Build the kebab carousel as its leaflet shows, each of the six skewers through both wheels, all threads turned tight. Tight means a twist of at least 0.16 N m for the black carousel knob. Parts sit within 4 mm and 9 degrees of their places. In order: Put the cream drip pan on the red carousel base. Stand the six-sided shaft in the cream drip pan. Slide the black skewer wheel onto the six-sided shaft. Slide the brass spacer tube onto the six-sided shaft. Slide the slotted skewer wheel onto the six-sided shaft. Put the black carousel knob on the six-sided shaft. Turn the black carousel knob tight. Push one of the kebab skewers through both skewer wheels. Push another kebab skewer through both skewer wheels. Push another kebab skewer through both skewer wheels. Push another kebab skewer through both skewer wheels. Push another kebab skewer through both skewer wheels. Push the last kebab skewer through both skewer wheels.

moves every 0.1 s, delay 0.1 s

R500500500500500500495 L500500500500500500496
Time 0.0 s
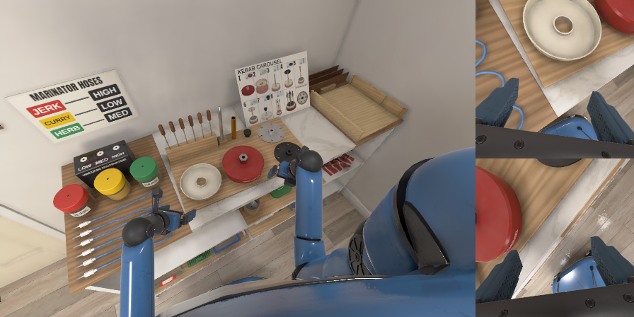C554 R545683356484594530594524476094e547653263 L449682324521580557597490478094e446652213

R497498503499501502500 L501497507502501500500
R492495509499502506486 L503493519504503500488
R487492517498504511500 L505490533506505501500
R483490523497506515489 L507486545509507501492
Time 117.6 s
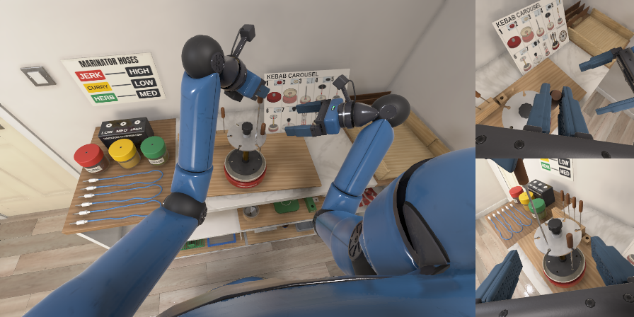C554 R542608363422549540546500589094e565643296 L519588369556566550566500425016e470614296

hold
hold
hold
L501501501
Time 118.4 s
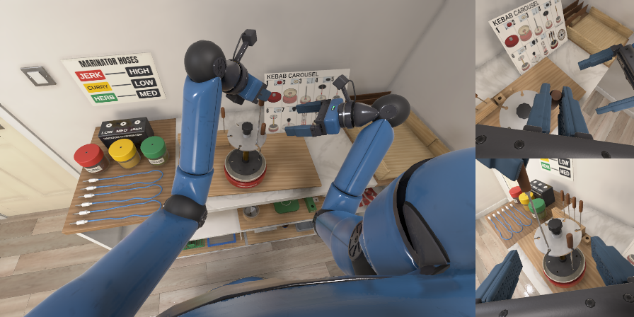C554 R542608363422549540546500589094e566643296 L520590369557566549566499425016e470615295

L500505499
L501504499
hold
hold
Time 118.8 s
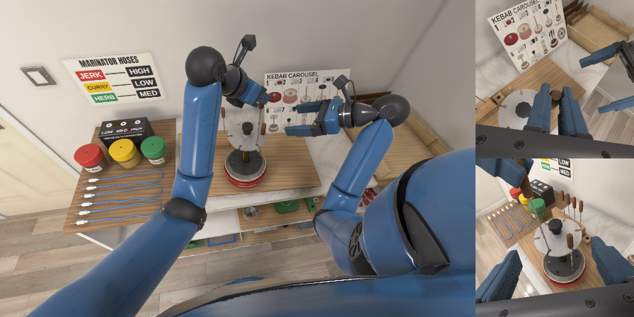C554 R542608363423549540546500589094e566643296 L520592369557566549566499425016e470617294

hold
L499511500
L499522500
L500531500
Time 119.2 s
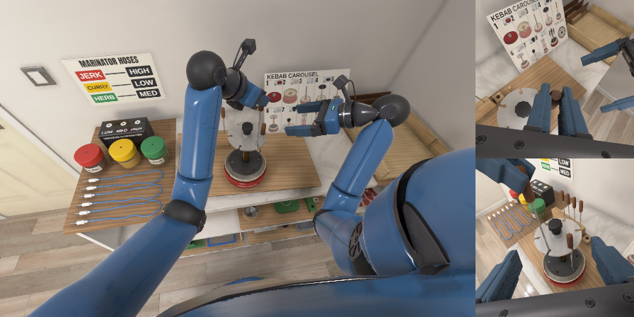C554 R542608363423549540546500589094e566643296 L520596369557566549566499425016e469618293

L500537499
L500540499
L500540499
L500540499
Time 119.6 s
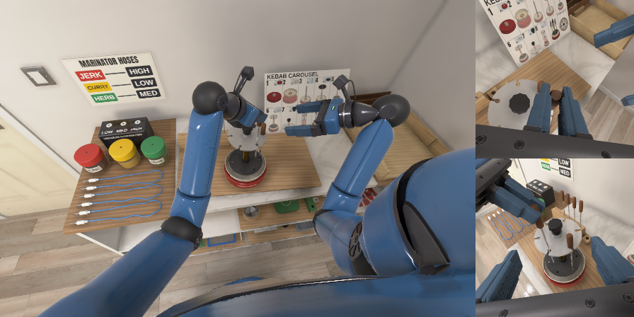C554 R542608363423549540546500589094e566643296 L520612369557566549566499425016e467627286

L499539499
L499532500
L500523500
L500512499
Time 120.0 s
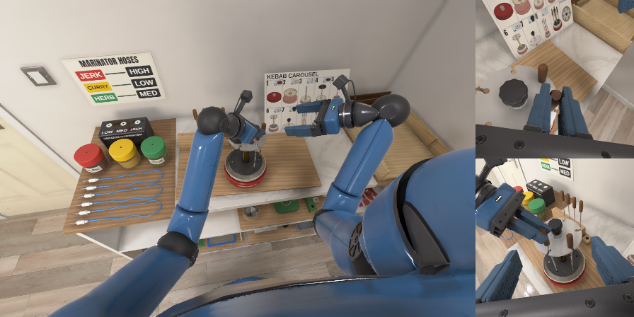C554 R542608363423549540546500589094e566643296 L520626369557566549566499425016e464634279

hold
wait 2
L500500500
L500501500501500501500
L501503500
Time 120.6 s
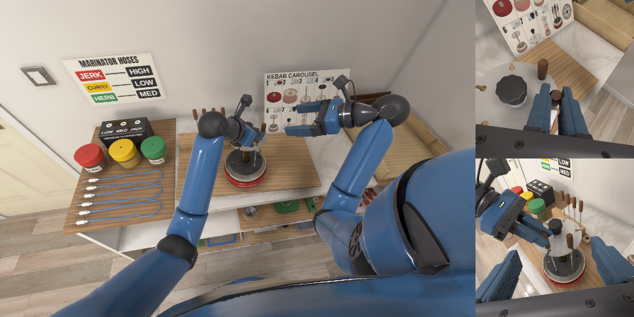C554 R542608363423549540546500589094e566643296 L520629369557566549566499425016e463635277

L501504500
L500505500
L499505499
L499506499
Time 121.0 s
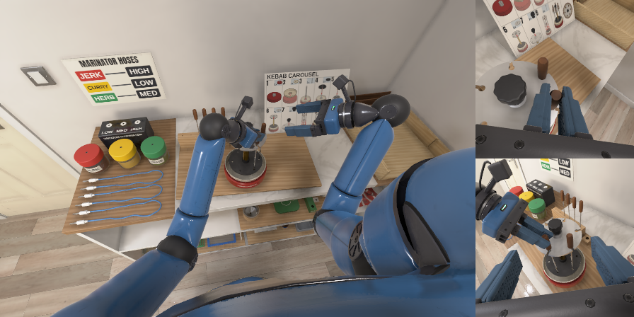C554 R542608363423549540546500589094e566643296 L520631369556566550566501425016e463635276

L500505500
L500505500
L500504500
hold
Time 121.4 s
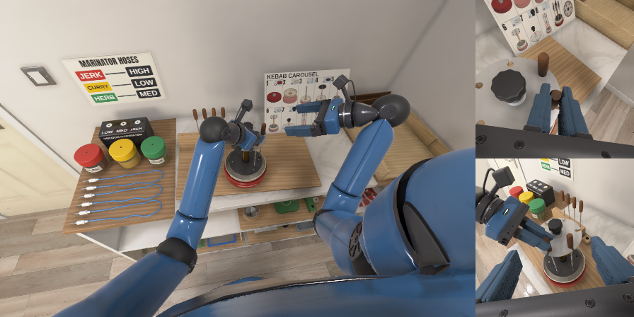C554 R542608363423549540546500589094e566643296 L520634369556566550566501425016e463636275

hold
hold
L500500500500500500517
hold
hold
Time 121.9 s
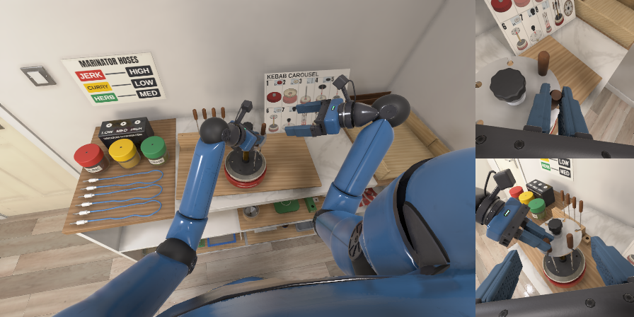C554 R542608363423549540546500589094e566643296 L520634369556566550566501425016e463636275

hold
hold
L500499499
hold
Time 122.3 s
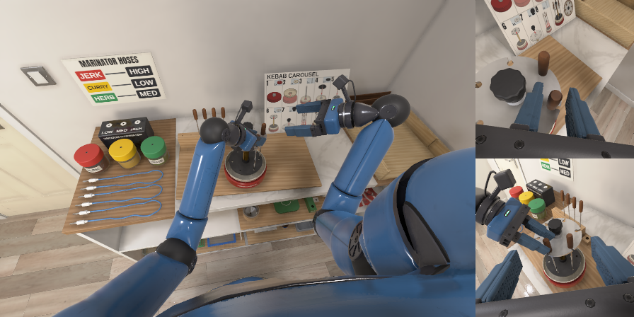C554 R542608363423549540546500589094e566643296 L520634369556566550566501425033e463636275

hold
L500500500
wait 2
L498489498
L494479497
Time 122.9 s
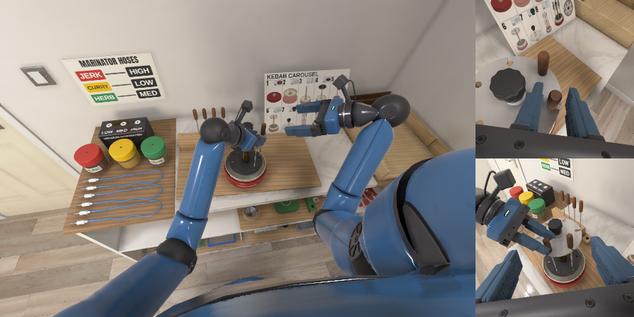C554 R542608363423549540546500589094e566643296 L520634369556566550566501425033e463636275

L486480501500497500500
L477488507500494500500
L465498514500492500500
L456505519500490500500
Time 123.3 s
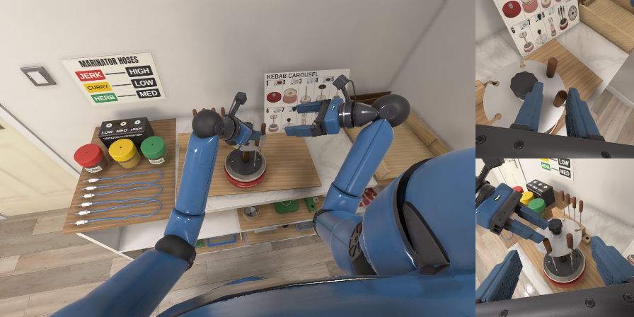C554 R542608363422549540546500589094e566643296 L515627369555566552568501427033e462635278

L453509523499489500500
L454510526500489500500
L456510529500489500500
L459511531500489500500
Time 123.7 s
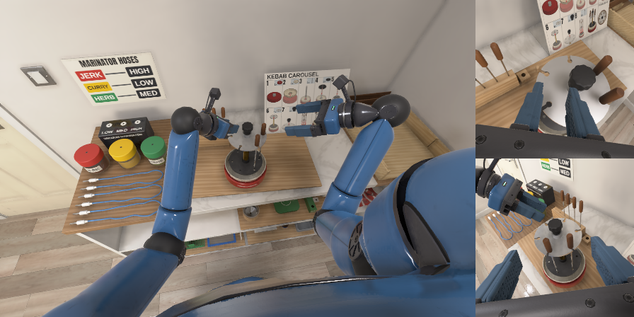C554 R542608363423549540546500589094e566643296 L497629378546566559578500438033e455635279

L461511533500489500500
L462511534500489500500
L462511535500489500500
L462511535501489500500
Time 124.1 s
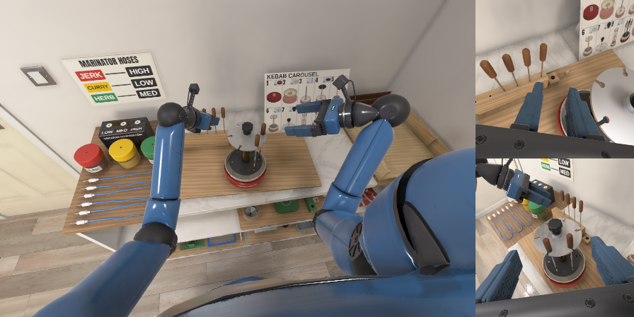C554 R542608363423549540546500589094e566643296 L477635395535566566589499453033e450632284

L462511534501489500500
L464511532500490501500
L471508526500492501500
L481505518500494500500
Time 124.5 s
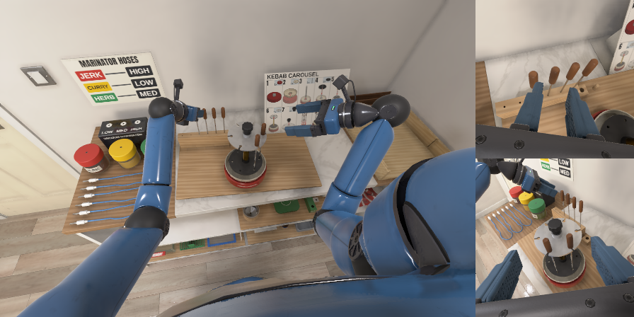C554 R542608363423549540546500589094e566643296 L460641410524566571595500468033e445625292

L491503509
L498500502
hold
hold
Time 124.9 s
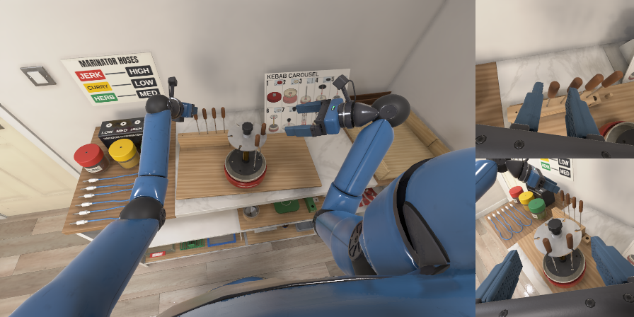C554 R542608363423549540546500589094e566643296 L455642415520567572596499473033e444621295

L502505504
L503512509501500500495
L504516511
L504516512500500500493
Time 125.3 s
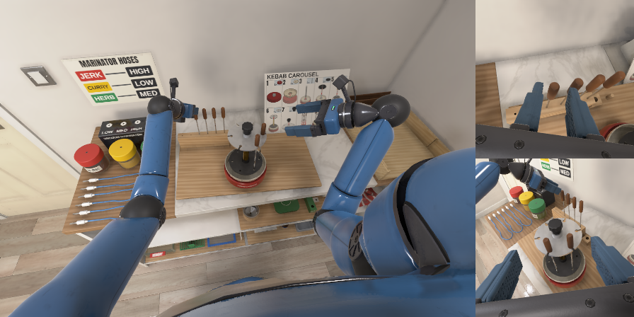C554 R542608363423549540546500589094e566643296 L456644416520566572596500473033e444620296

L503514510
L502511507
L501506504
hold
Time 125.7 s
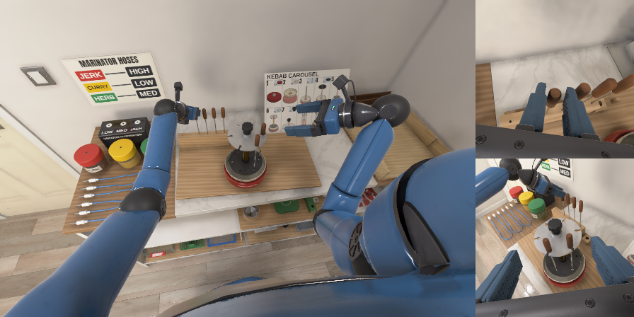C554 R542608363423549540546500589094e566643296 L457651421520566572596500473026e445616299

hold
L500499499500500501481
hold
hold
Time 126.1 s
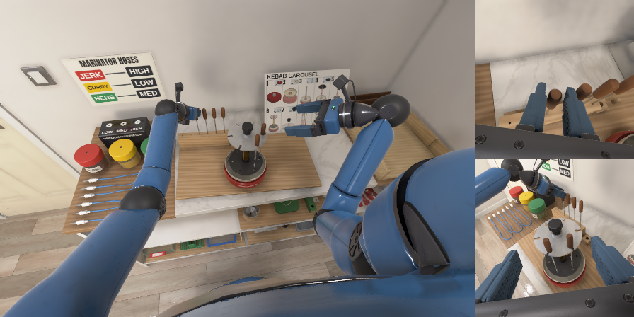C554 R542608363423549540546500589094e566643296 L457652422520566572596500473026e445616299

hold
hold
hold
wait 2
L500488500
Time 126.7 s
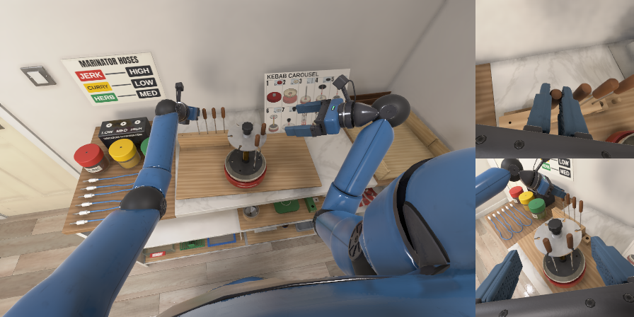C554 R542608363423549540546500589094e566643296 L457652422520566572596500473015e445616299

L500476500
L500468500
L500465500
L500463500
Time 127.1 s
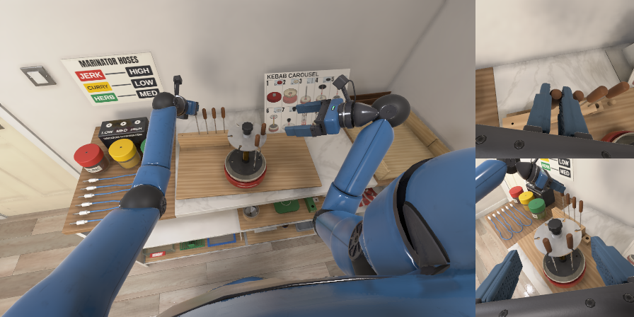C554 R542608363423549540546500589094e566643296 L457643422520566572596500473015e445615300

L500461499
L503455498
L507452495500502499500
L517453489500505499500
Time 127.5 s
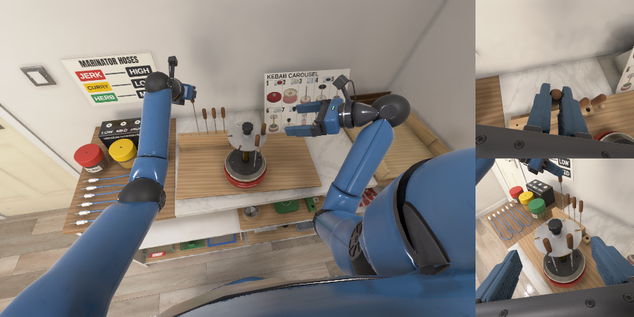C554 R542608363423549540546500589094e566643296 L457628422520566572596500473015e445611303

L526458483500507500500
L534462481500508500500
L538466481500509500500
L541469482500509500500
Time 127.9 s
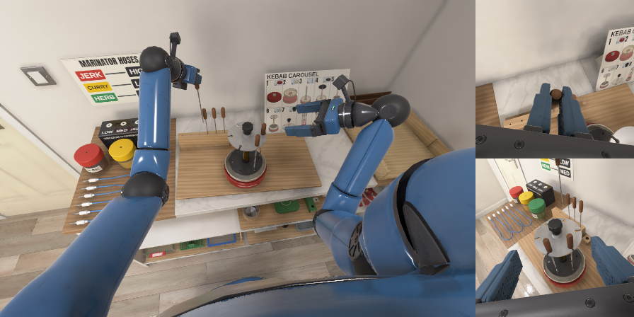C554 R542608363423549540546500589094e566643296 L468606415527566570593500464015e449608305

L543471482500509500500
L544473482500509499500
L545475482500508499500
L547480481500508500500
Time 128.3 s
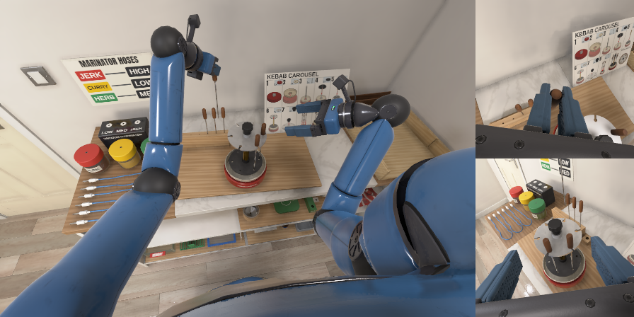C554 R542608363423549540546500589094e566643296 L486594407536566566588500452015e456605306

L548484480500509500500
L549489480500509500500
L547494482500508500500
L534502487500506500500
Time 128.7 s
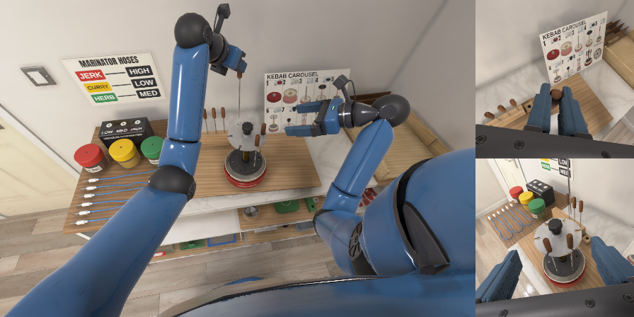C554 R542608363423549540546500589094e566643296 L507586398544566561581500441015e466602305

L519509492500504499500
L507508496
L501503499
hold
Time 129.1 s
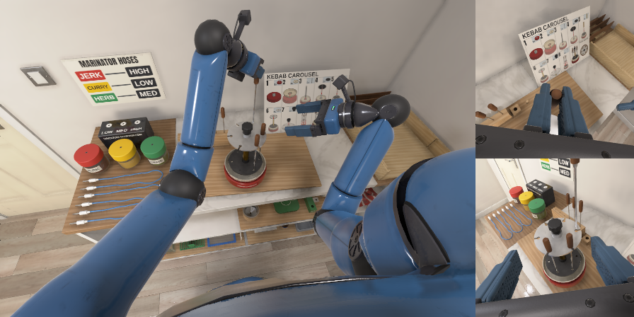C554 R542608363422549540546500589094e565643296 L517589394548565558577500436015e470603303

hold
hold
L500500499500500501500
L500502499
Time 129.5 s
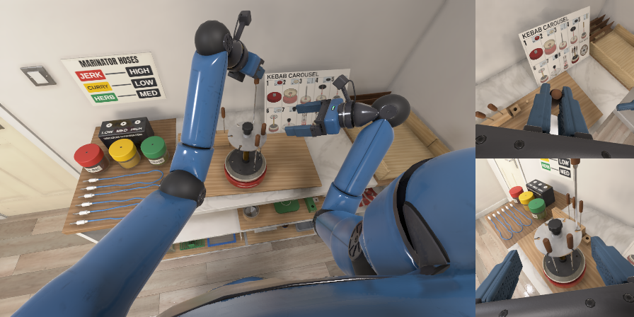C554 R542608363423549540546500589094e566643296 L518589394548565558577499436015e470603303

L499504500
L499505500
L499505500
L500505499
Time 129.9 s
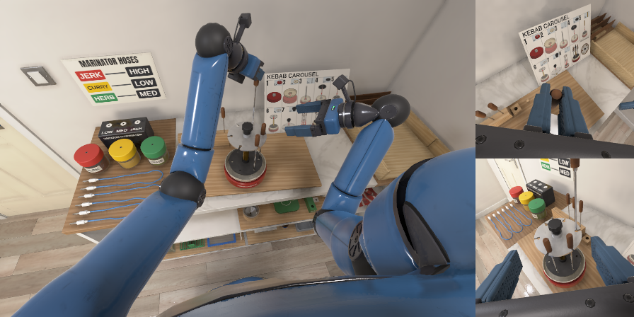C554 R542608363423549540546500589094e566643296 L517590394548566558577500436015e470604302

L500504499
hold
hold
hold
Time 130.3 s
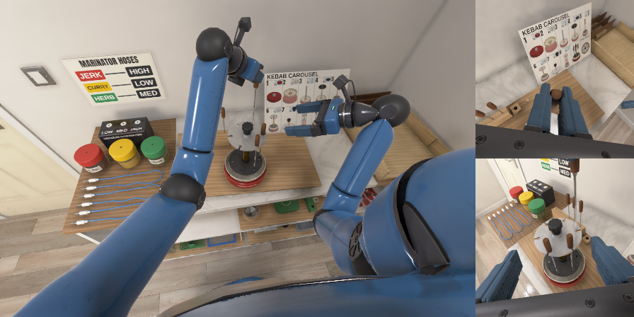C554 R542608363423549540546500589094e566643296 L517592394548566558577500436015e470605302

L500510500
L500522500
L500531500
L500537500
L500540499
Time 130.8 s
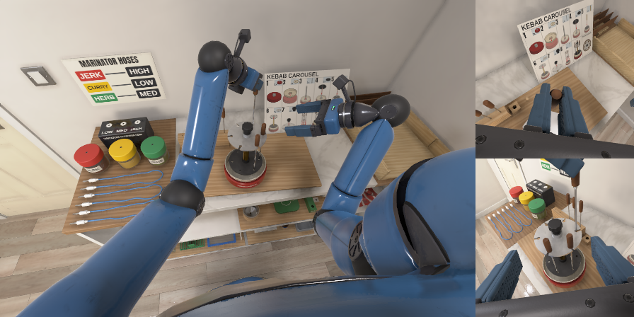C554 R542608363423549540546500589094e566643296 L517601394548566558577500436015e469610299

L500540499
L500539500
L500539500
L499532499
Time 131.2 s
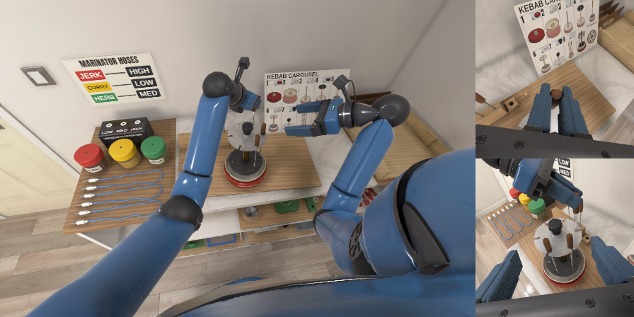C554 R542608363423549540546500589094e566643296 L518618394548566558577500436015e467619294

L499523499
L500512500
L500503500499500500500
L500499499
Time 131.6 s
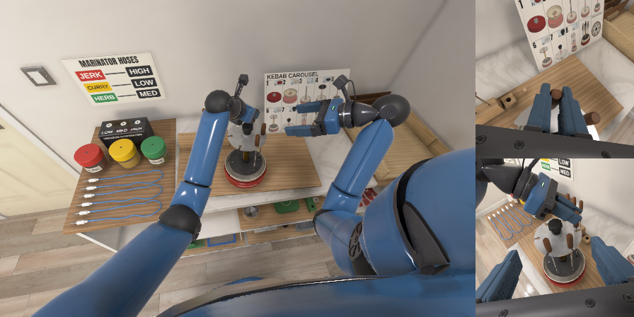C554 R542608363423549540546500589094e566643296 L517629394548566558577500436015e466623290

hold
hold
L500500500
L500502499501500500500
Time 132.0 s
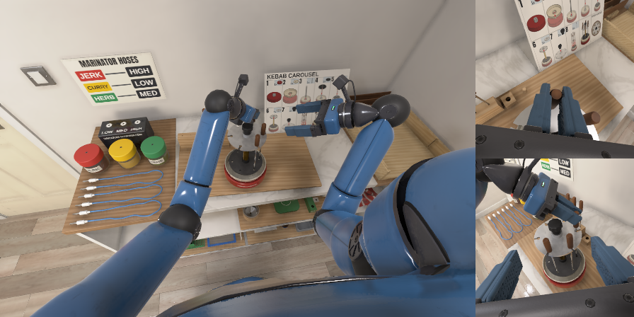C554 R542608363423549540546500589094e566643296 L517629394548566558577500436015e466623290

L500504499
L500505499
L500505500
L500505500
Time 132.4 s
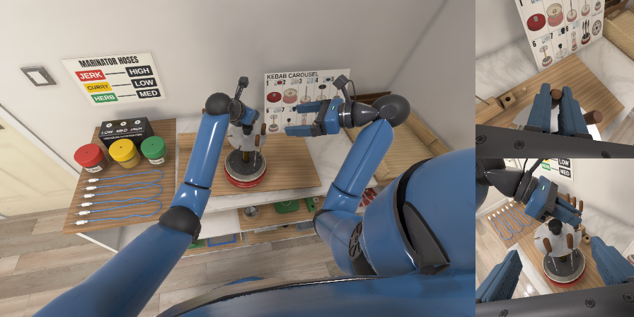C554 R542608363423549540546500589094e566643296 L517631394548566558577500436015e466624290

L500505500
L500506499
L500506499
hold
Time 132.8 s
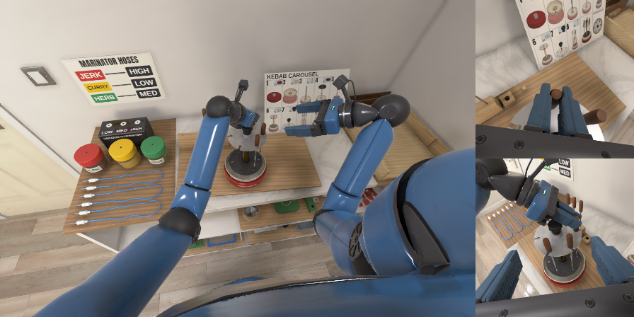C554 R542608363423549540546500589094e566643296 L517633394548566558577500436015e466624289

L500501500
hold
hold
L500500500500500500517
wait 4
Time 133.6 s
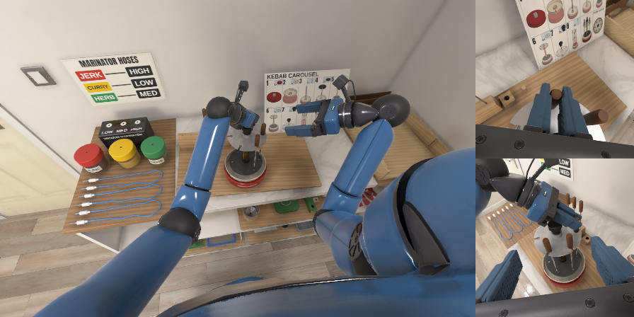C554 R542608363423549540546500589094e566643296 L518634394548566558577500436016e466624289

hold
hold
hold
L499498499
L498489497
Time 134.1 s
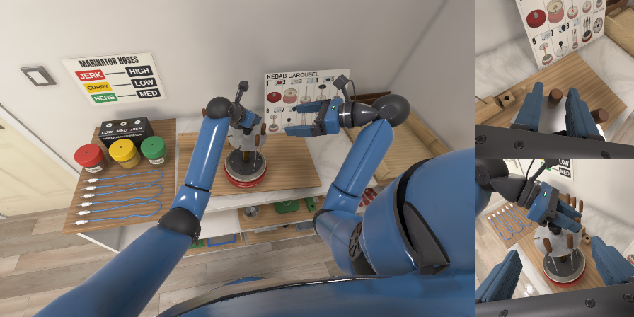C554 R542608363423549540546500589094e566643296 L517634394548566558577500436032e466624289

L494479497500499500500
L483477502500497500500
L470484507500495500500
L461499514500493500500
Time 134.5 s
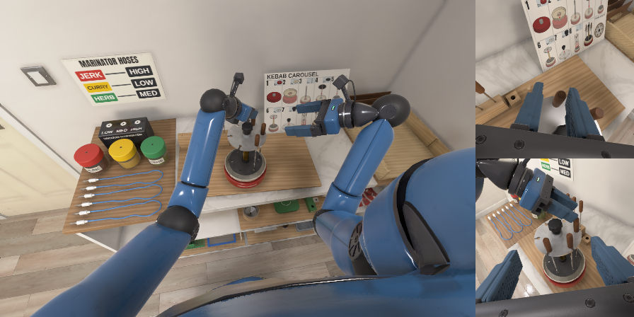C554 R542608363422549540546500589094e565643296 L514627394547566559578500438032e465624290

L456512519500491500500
L454517521499490500500
L454518522499490501500
L455517521500491501500
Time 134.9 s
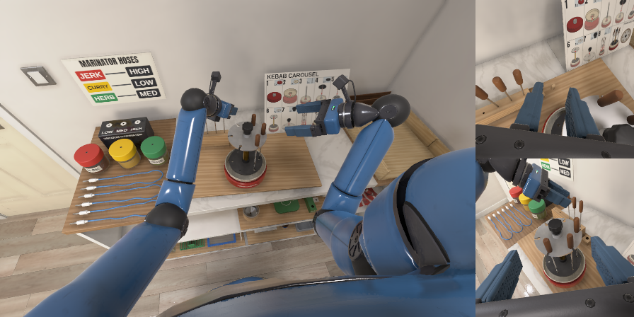C554 R542608363423549540546500589094e566643296 L493631403538566565587500450032e458624292

L456517520500491500500
L456516520500491500500
L457516520500491500500
L466513515500492500500
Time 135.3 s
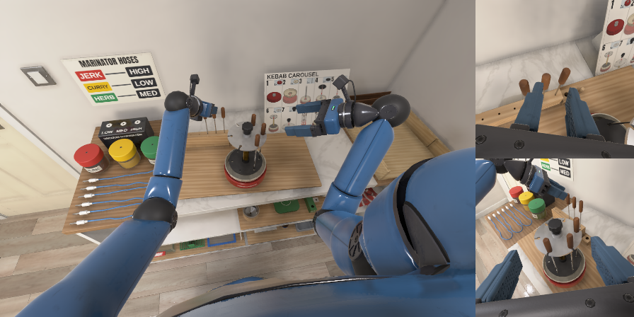C554 R542608363423549540546500589094e566643296 L473639412528567569593500462032e451622295

L476509510501495501500
L488503505501497501500
L497500501
L501499499500500500500
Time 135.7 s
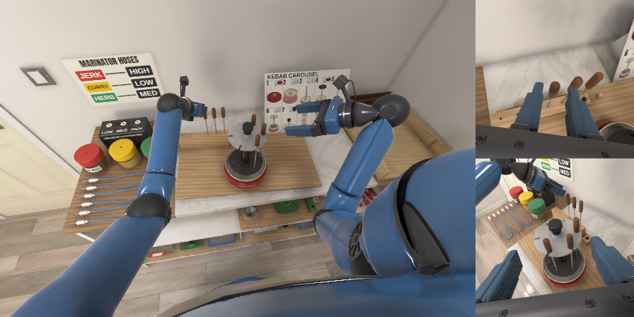C554 R542608363423549540546500589094e566643296 L465642416523566571595500469032e448620296

hold
L500501500
L501506504
L503511508500500500495
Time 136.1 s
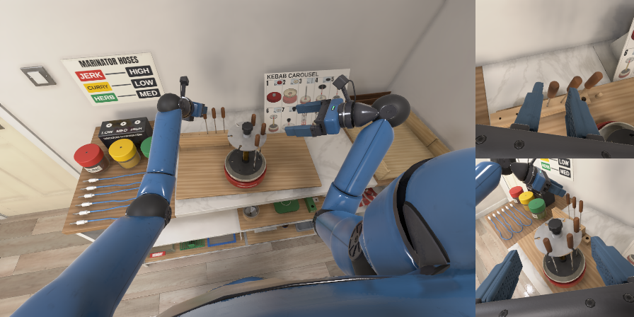C554 R542608363423549540546500589094e566643296 L465643416523566571595500468032e448620296

L504515510
L504516511500500500493
L504514510
L503511507
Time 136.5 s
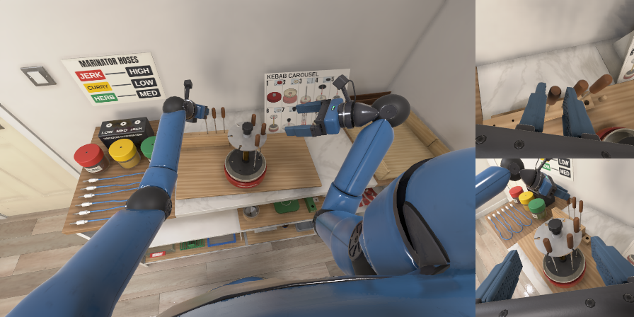C554 R542608363423549540546500589094e566643296 L466649421524567571595500468026e448616299

L502506504
hold
hold
L500499499500500500482
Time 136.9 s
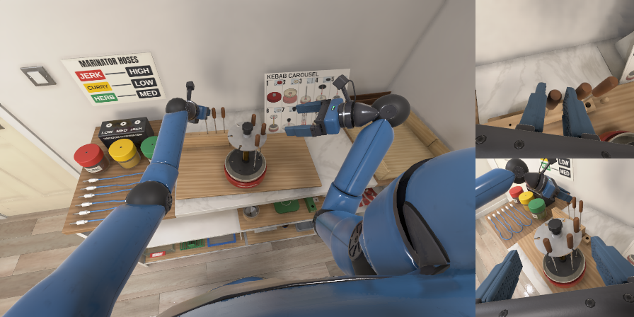C554 R542608363423549540546500589094e566643296 L467652423523567571595500468025e449613301

hold
hold
hold
hold
hold
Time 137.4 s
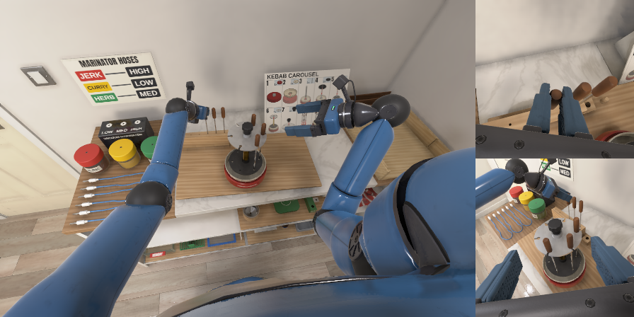C554 R542608363423549540546500589094e566643296 L467652423523567571595500468016e449613301

hold
hold
L500488500
L500476500
L500468499
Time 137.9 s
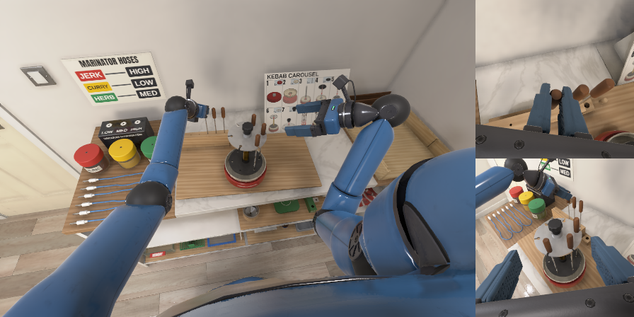C554 R542608363423549540546500589094e566643296 L467648423524567571595500468015e449613301

L499464499
L500462500
L500460500
L502455496500501500500
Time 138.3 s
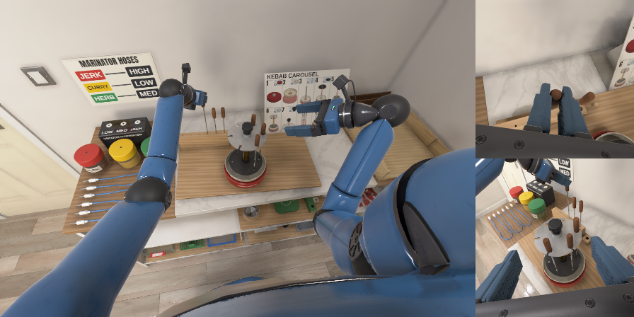C554 R542608363423549540546500589094e566643296 L467633423523567571595500468015e449611303

L504451491500503500500
L510453481500506500500
L515458471500508499500
L518463466500510499500
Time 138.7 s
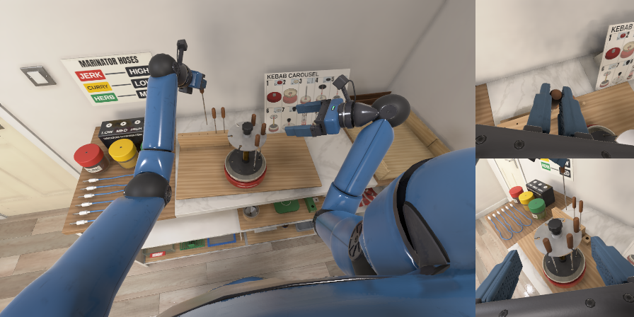C554 R542608363423549540546500589094e566643296 L469614418527566570593500464015e449608304

L521464464500511500500
L524468463499510500500
L526470462499510500500
L528472462499510500500
